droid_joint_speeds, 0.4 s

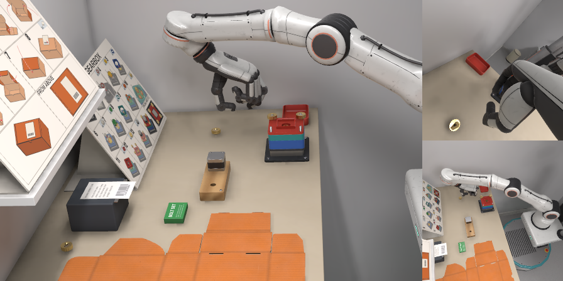R joints 24 58 39 -90 159 74, 596 -330 883, -4 2 -100, -99 -15 3, 14, tips 24 41 154, 25 92 157, 9 61 105, -14 57 94, -30 55 84. Torso joints 405. Base. Camera 423 1433 1677, 13 -89 -44, -99 -11 -9

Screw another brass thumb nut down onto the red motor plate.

[-0.13, 0.14, -0.10, 0.36, -1.02, -0.10, 0.90, 0.000, 0.000, 0.000, 0.000, 0.000, 0.000, 0.000, 0.000, 0.000, 0.000, 0.000, 0.000, 0.000, 0.000, 0.000, 0.000, 0.000, 0.000, 0.000]
